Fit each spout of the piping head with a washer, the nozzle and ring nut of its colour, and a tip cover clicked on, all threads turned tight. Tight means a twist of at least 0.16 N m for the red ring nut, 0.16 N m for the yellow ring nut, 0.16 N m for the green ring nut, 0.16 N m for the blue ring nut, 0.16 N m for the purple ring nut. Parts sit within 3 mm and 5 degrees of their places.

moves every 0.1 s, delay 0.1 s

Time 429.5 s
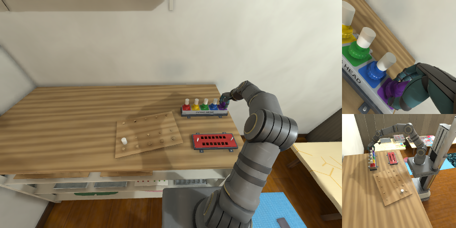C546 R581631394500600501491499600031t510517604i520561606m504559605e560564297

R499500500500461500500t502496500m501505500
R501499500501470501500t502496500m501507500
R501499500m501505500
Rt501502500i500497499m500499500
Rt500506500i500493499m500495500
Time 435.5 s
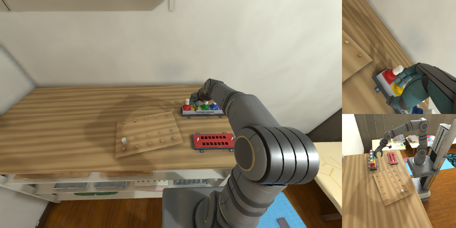C546 R529616374500600501478499598031t512517604i520561605m505561605e540549273

R429509470500494500500
R429509470500494500500
R428509470500493500500
R428509470500493500500
R428509470500493500500
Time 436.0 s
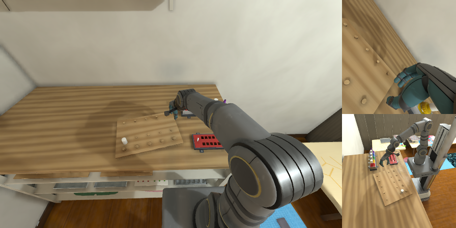C546 R502620362500600500470500595031t512517604i520561605m505561605e536548268

R428509470500493501500
R428509470499494501500
R428509470499494501500
R428509470500494501500
R430509471500494500500
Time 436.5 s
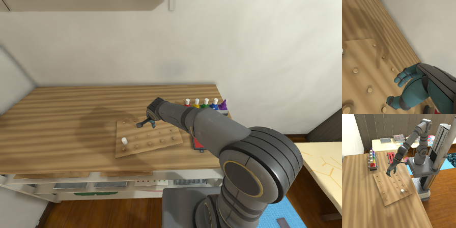C546 R474623351500600500462500592031t512517604i520561605m505561605e533549271

R432508472500494500500
R439507475500494501500
R448506478500495501500
R461505483500496501500
R472503488
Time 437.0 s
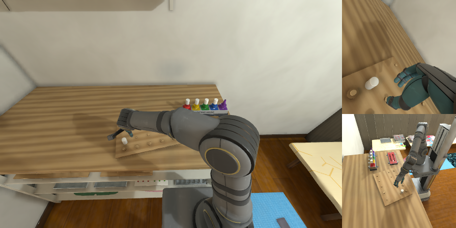C546 R449627341500600500454500589031t512517604i520561605m505561605e526552280

R484502493
R492500497
hold
hold
hold
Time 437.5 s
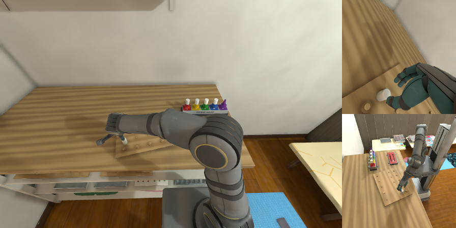C546 R441628337500600500453500588031t512517604i520561605m505561605e522554283

hold
hold
R502499501
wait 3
R502506500
R502514500
R502522500
R501525500
